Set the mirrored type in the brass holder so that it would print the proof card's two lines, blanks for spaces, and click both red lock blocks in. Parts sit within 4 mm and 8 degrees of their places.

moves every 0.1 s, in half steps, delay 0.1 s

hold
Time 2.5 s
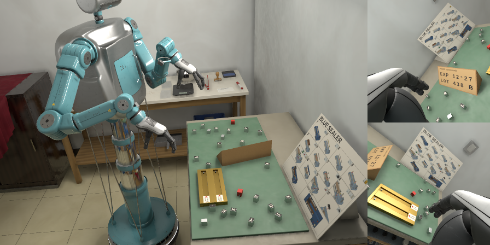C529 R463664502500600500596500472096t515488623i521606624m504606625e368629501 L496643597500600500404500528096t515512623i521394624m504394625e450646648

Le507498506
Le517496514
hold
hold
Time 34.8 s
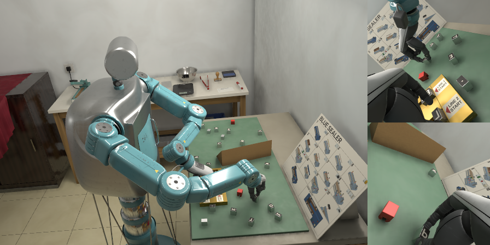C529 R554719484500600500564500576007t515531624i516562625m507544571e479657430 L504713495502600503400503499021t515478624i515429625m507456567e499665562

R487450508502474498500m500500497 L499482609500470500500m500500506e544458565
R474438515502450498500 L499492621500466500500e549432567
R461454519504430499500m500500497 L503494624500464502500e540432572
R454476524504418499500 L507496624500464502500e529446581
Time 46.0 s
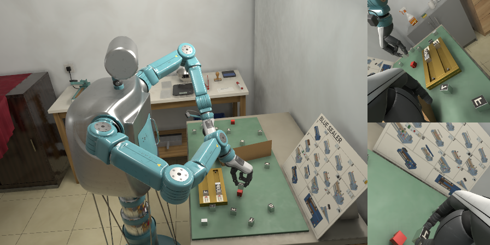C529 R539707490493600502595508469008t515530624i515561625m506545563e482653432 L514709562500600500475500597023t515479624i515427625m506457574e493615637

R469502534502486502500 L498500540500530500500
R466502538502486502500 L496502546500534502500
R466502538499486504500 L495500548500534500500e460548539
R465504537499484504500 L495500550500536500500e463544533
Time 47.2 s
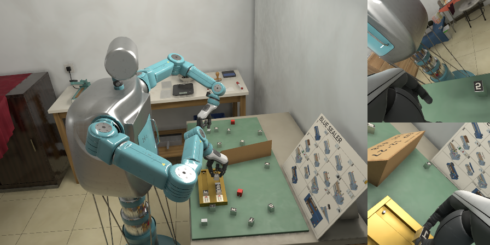C529 R517711512486599500599514500008t515530624i515561625m506545563e484658439 L511709612500600498581501559023t515479624i515427625m506457574e477631653

L493510606504574501500
L495512596504566501500
L498516574504552499500
L499522554504538499500
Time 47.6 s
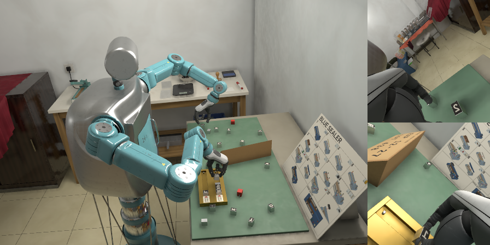C529 R518711512486599500599514500008t515530624i515561625m506545563e484658439 L509711633499600499599501512023t515479624i515427625m506457574e477631653

L500516530502522498500
L501506510502508500500
hold
hold
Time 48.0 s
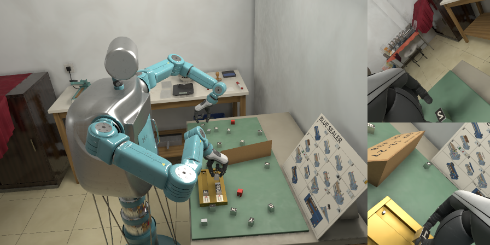C529 R518711512486599500599514500008t515530624i515561625m506545563e484658439 L509714638499600500600501498023t515479624i515427625m506457574e477632654

R502516498496498499500
R503528496494498499500
R500526498
R500516500
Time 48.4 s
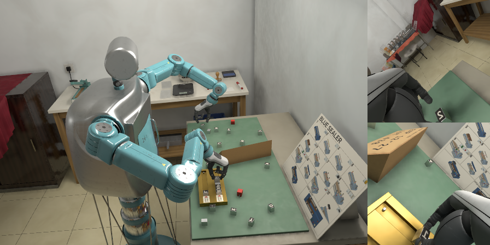C529 R518714511487599498599513500008t515530624i515561625m506545563e484659440 L509714638499600500600501498023t515479624i515427625m506457574e477632653

R504508501
R506504499500500498500
R502506498499500490500
R496506497499500482500
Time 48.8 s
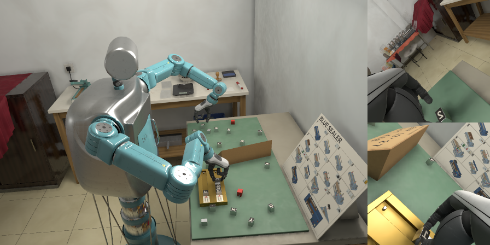C529 R518716511488599498599512500008t515530624i516561625m506545563e484660440 L509714638500600500600500498023t515479624i515427625m506457574e477632653

R494508497501500480500
R495508495500500484500e493504491
R495506491
R497502490
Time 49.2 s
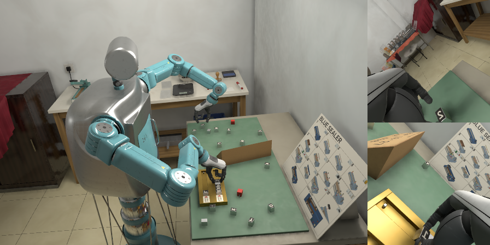C529 R518718510500600497600500500008t515530624i515561625m506545563e482662439 L509713638500600500600500498023t515479624i515427625m506457574e477632653

R499502494500500500500
L500500500
hold
L500500500
Rt500514496i502487496 L500504500t500498500i500503500
R501500496t500505499i501495499 L498520500500502498500t500493500i500508500
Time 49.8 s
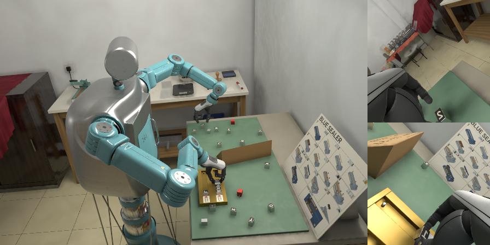C529 R518718510501600498600499501008t516530624i515561625m506545563e482661438 L509714638499600500600501498023t515479624i515427625m506457574e477632653

R500500498t500499500i500501500 L496534499t500489500i500512500
R500500498t500499500i500501500 L498530500500502500500t500490500i500510500
Rt500498500i500502500 L500516500t500496500i500505499
Rt500498500i500502500 L500506500t501491497i502511496m500500497
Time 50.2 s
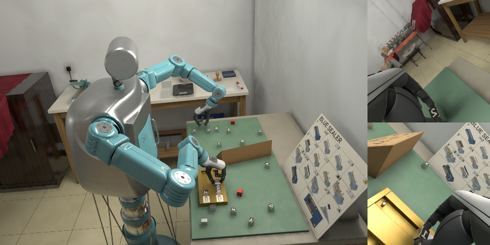C529 R518717510501600497600499500011t516528624i516563625m506545563e482661438 L509719638500600500600500497009t515471624i515436626m506457574e478634652

R500496500t500494500i500506500m500500502 Lt502484495i503517494
R500484500t499493500i499508500m500501504 Lt502482494i503517494m500500497
R500472498500494500500m500499506 L500496500i502517494m500500497
R496470485500462500500i500504500m500500506 L500484500m500500497
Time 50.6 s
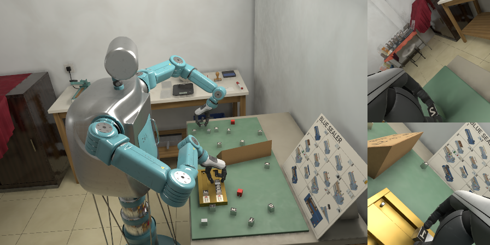C529 R518716509501600497600499500018t516523624i515568625m506545565e482661438 L509720638500600500600500497007t515470624i516438625m506457571e478634652

R492470473500428500500i500502500e473444418 L501468496500496500500m500500497
R489478462502406502500m500500502e459432405 L502448472500480498500m500500497
R489488462501400504500m500500502e459430420 L503440446500462498500
R492492469502412502500m500500502e473428446 L503458436500454498500i503517494m500500497
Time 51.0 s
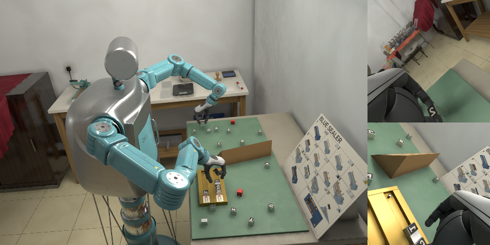C529 R516710504501600497590500544023t515521624i515573625m506545571e477651424 L509713636501600500600499503007t516469624i515438625m506456568e476632654

R496496473502426500500e490430472 L505482434500452498500
R495498475502434500500m500500502e498436486 L505494434498450498500m500500497
R495498475500438500500e501456494 L505498436498452498500
R497498475500440500500m500499501e498488498 L503498438500454500500
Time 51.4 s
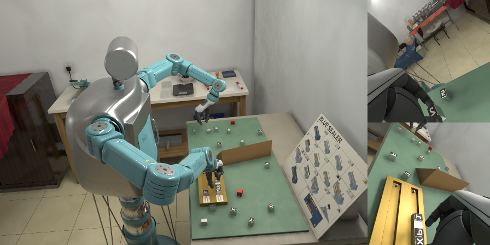C529 R514709498501600499550500587023t515520624i515573625m506545573e474636416 L510707622502600501592497538007t516469624i516438625m506456565e476631654

R497498477500440502500m500499501e494520497 L504498440500454500500m500499499
R493500475500434502500e498534502 L505498434500452498500
R490502470500420502500 L505498420501442496500
R490500468500408502500 L507498408501432496500
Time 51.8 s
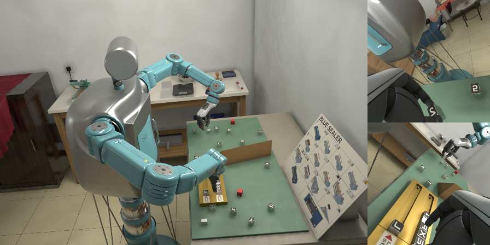C529 R514709493501600499507500600023t515520624i515573625m506544574e473638415 L511707608503600503574496567008t516469624i516438625m506456563e475631654

R491502466500402502500 L508498400502424498500
R491504464498398502500e540506548 L508498398502424498500
R491506464498402500500e540498550 L508500402502428498500
R493508467498410500500e534498547 L507500408500432498500
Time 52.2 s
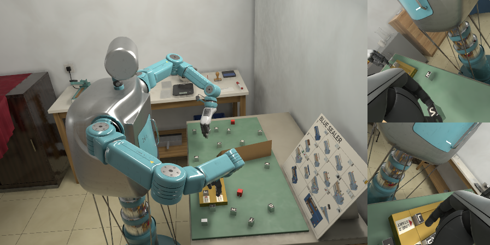C529 R512709486500600501440500580023t515520624i515573625m506543574e479642423 L512706587502600507529493595008t516469624i516438625m506455563e476631654

R492510471498420500500e529500540 L506500414500436498500
R493512475496430499500e522500533 L505500420500440498500
R495512477496440499500e518500529 L505500422502444500500e543514468
R497512481498450500500e513500522 L505500420502442500500e544540460
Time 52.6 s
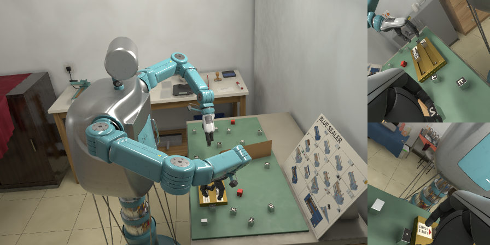C529 R510711479500600501406500533023t515520624i515573625m506543574e485642431 L514707569499600509482491598008t516469624i516438625m506455563e484629649

R496512485498462500500e508500515 L506502416502438500500e552548449
R497510490498472500500 L508502410500432500500e563544426
L510502402500426500500e572542401
L510502396500422500500e572544375
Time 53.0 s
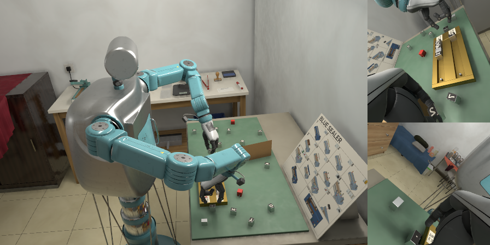C529 R509714476500600500400500503023t515520624i515573625m506543574e486642434 L515707551494599509441489580008t516469624i516438625m506455563e496638637

L511502394500420500500e562544357
L508504398500422502500e546538355
L507508408502428502500
L507512422502440502500
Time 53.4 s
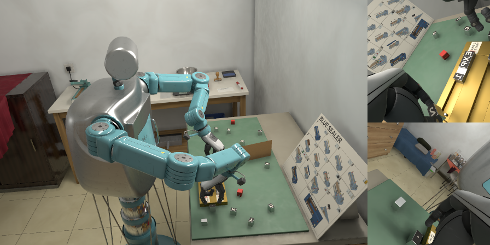C529 R509714476500600499400500502023t515520624i515573625m506543574e487642435 L516707529489599504407488535008t516469624i516438625m506455563e509646608

L504516442500456500500
L503514464500474500500
L500508486500488500500
hold
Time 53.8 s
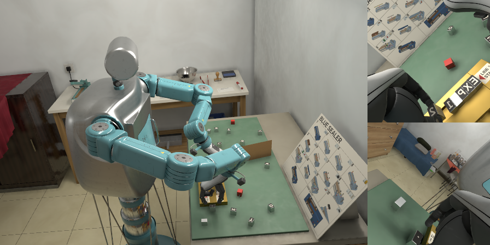C529 R509714476500600499400500502023t515520624i515573625m506543574e487642435 L517710515486599501401486502008t516469624i516438625m506455563e510652588

hold
hold
hold
L504514503500502498500
L506526503502502498500
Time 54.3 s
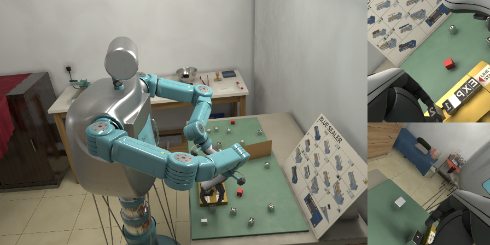C529 R509714476500600499400500502023t515520624i515573625m506543574e487642435 L517711515487599500401487500008t516469624i516438625m506455563e510653587

L506526501
L502516498
L504508501
L506502501500500498500
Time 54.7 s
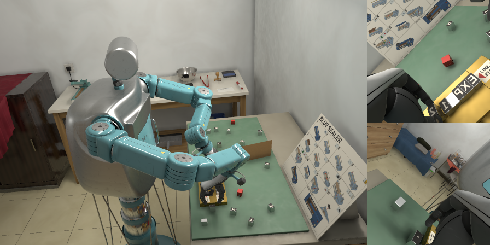C529 R509714476500600499400500502023t515520624i515573625m506543574e487642434 L518715515487599501401487501008t516469624i516438625m506455563e509655587

L502504500499500490500
L496506499501500480500e499500490
L494508497501500480500t501481494i502515495
L495508493500500484500
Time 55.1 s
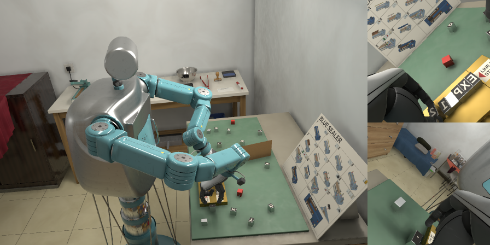C529 R509714476500600499400500502023t515520624i515573625m506543574e487642434 L518716515494600502400494501008t516470624i516439625m506455563e509655586

L497506492
L499502492
L501500494
hold
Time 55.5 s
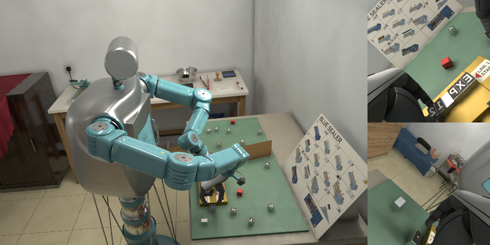C529 R509714476500600499400500502023t515520624i515573625m506543574e487642435 L518717514501600502400501501008t515470624i515438625m506455563e508656584

hold
R500520500502502500500t500505500i500494500 Lt501491498i501508498
R498538500t500511500i500489500 L500498498t501500500i500501500
R498532498t500511500i501488500 Lt500501500i500499500
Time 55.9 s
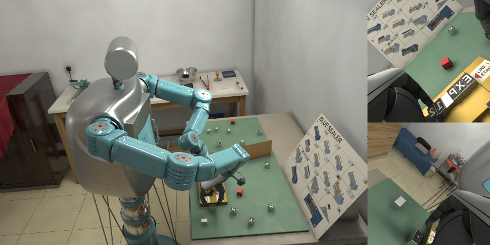C529 R509715476500600500400500502022t515521624i515572625m506543574e486643435 L518717514501600502400501501008t515470624i515438625m506455563e508656583

R500516498t500502500i500497499 Lt500501500i500499500
R500506500t500507498i501492497m500500498 Lt500501500i500498500
Rt501514496i502486495m500500497 L500496500t500502500i500497500
R500500500t502519494i503482494 L500484500t500508500i500492500m500500503
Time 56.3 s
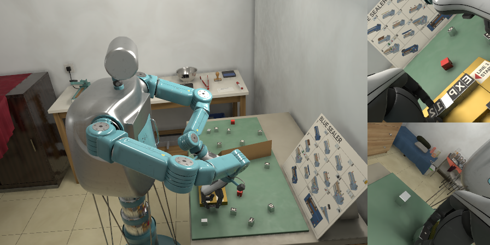C529 R509720476500600500400500503010t515529624i516563625m506543574e486646435 L518717513501600502400501501011t515472624i515436625m506455563e508656583

R500496500i503484495m500500497 L503470505m500501504
R500484500m500500497 L518448527t500505500i500494500m500500506
R502468502500506500500i502484494m500500497 L539430554500502500500m500500506e517446565
R504450515500530500500i502483494m500500497 L556430578500504500500m500500506
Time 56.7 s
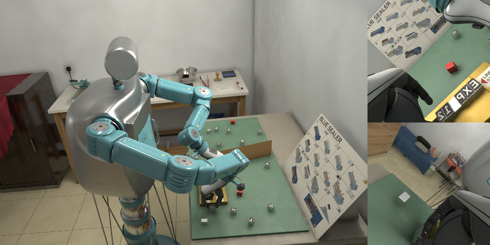C529 R509719476500600500400500503007t515531624i517562625m507544570e486645435 L519710516501600502400501501022t515479624i515428625m506456567e509653586

R506442529500556498500m500500497e491472475 L564438590500504500500m500501505
R507456537499576496500e484478468 L569450596500504500500
R506476543498588498500m500500497e479492465 L573456601500504502500m500500502
R508490546500592498500e477498464 L575466603500504502500
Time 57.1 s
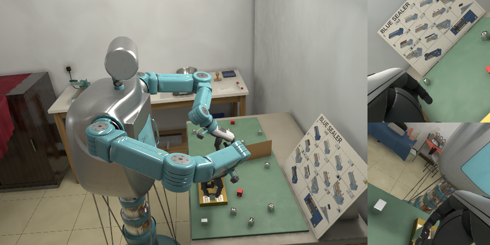C529 R510708481502600499408502538007t515531624i516562625m507544567e484640430 L533697534502600501400501504022t515479624i515427625m506457573e510641608

R510494546498594498500e475496464 L575474603500504500500
R510496546496594497500m500501498e474494466 L575484603500504500500
R510498546498594498500e480486471 L576494605500504500500
R510500544498590498500 L575506603498504500500
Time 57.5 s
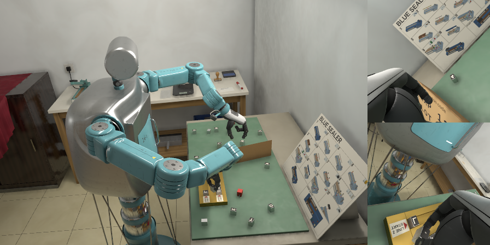C529 R512706491502600495453505588007t515531624i516562625m507544564e479639423 L549691556501600501400500507023t515479624i515427625m506456574e502636628

R508500542496586499500 L571514599498504500500
R509500540498580500500 L564522590500504500500
R507500537498576500500 L559526581
R505502537498574502500e510508514 L558530579500502500500e490504511
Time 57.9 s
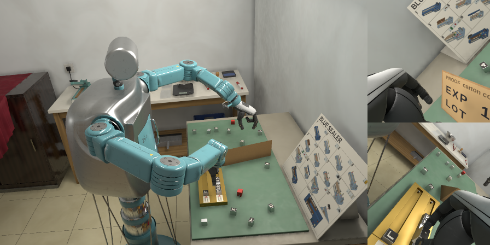C529 R514706499499600492515508598008t515531624i516562625m507545563e479634421 L564694577500600500401500510023t515479624i515427625m506456574e495636638

R507502539498578502500e508554517 L559538583500504500500e493506505
R510504542498584502500e510572528 L561546585500504498500e500514498
R512504542498590502500 L557556581500504498500e506524489
R512506542500592502500 L551558570e513526480
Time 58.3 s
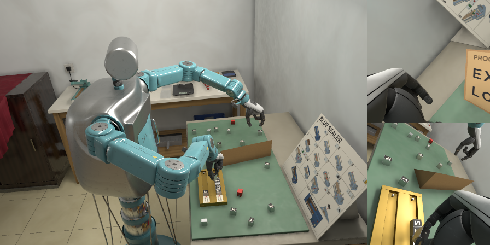C529 R515707508492599492566511574008t515531624i516562625m507545563e481642425 L577702595500600500401500513022t515479624i515427625m506456574e494638639

R513510540500588502500 L536552549
R509514536500578502500 L522544529
R506514527500560502500 L510526514
R503512519500542502500
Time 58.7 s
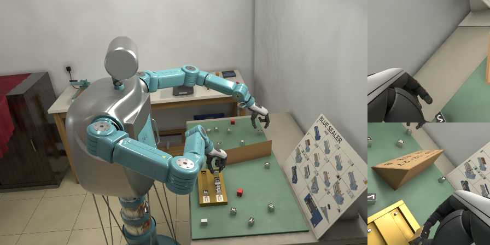C529 R517709517487599498597513520008t515531624i516562625m507545563e487650440 L585713607500600500401500514022t515479624i515427625m506456574e496643635

R503506510498524500500
hold
R498502500500500500500
Rt503517494
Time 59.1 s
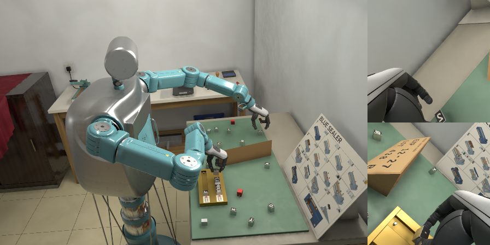C529 R518710519486599500599514500008t515531624i516562625m507545563e489653447 L585714607500600500401500514022t515479624i515427625m506456574e496644634

R500502500
R500514500498502500500
R498526498496504499500
R498524498
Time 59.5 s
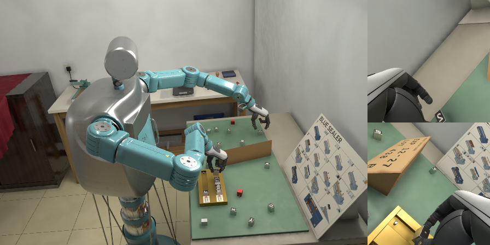C529 R518712519486599500599514499007t516531623i516562625m507545563e489654447 L585714607500600500401500514022t515479624i515427625m506456574e496644634

R500516500 L500500500500502500500
R504510501
R506504499498500498500
R502504498499500490500
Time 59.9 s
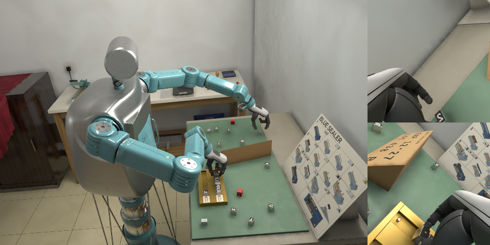C529 R518716519486599499599514498007t516531623i516562625m507545563e488656448 L585714607500600500401500514022t515479624i515427625m506456574e496644634

R496508499500500482500e499504496
R492508497500500482500
R493506495500500486500
R495506491499500492500
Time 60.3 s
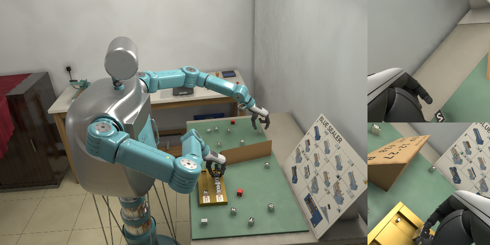C529 R518717519495600499600505498008t516531623i516562625m507545563e488657447 L585714607500600500401500514022t515479624i515427625m506456574e496644634

R497502492
R497500494
R498500498500500500500
hold
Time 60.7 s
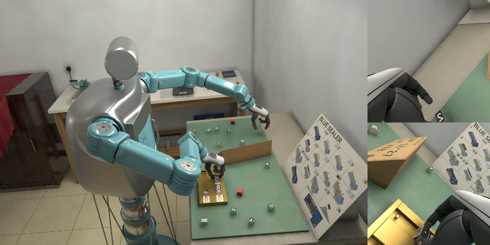C529 R517717517500600498600499498007t517531623i516562625m507545563e487658446 L585714607500600500401500514022t515479624i515427625m506456574e496644634

hold
R498500498t501513496i501487496 L498518500t501498500i500503500
R498498498t500504499i500496499 L496534499500500502500t501492500i500508500
Rt500499500i500501500 L496530501t500489500i500512500
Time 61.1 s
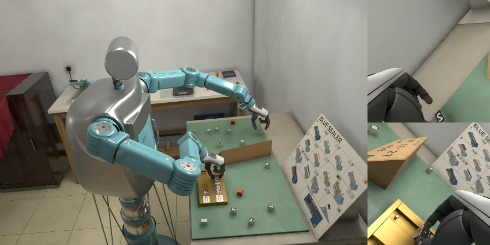C529 R517718517501600499600499498008t517531623i516562625m507545563e487658446 L586714607501600500401501514022t515479624i515427625m506456574e496645634

Rt500498500 L498514500t500499500i500502500
Rt500498500i500501500 Lt500493499i501507498m500500499
R500496500t500498500i500502500 Lt500499500i500504499m499500500
R500486500t500495500i500506500m500500502 Lt501490498i501511498m500500498
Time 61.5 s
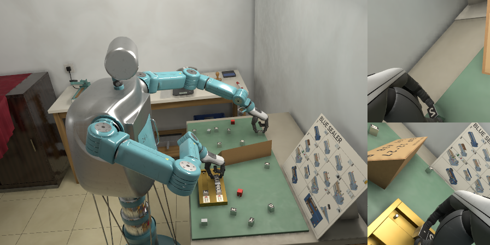C529 R517717517501600498600499498011t517529623i516565625m507545563e487658445 L585719607500600500401500515012t515472624i516435625m506456574e497647633

R505470497500502500500t499493501i500508500m500499505 L500498500t501485495i502516495m500500497
R523450479500516500500m500500506 L500486500t502482494i503518494
R544438458500532500500i499503500m500500506e508464487 L498466498t501481494i503519493m500500497
R561442438502544500500t499498500i499501500m500500506e506464485 L490436486500498500500m500500497
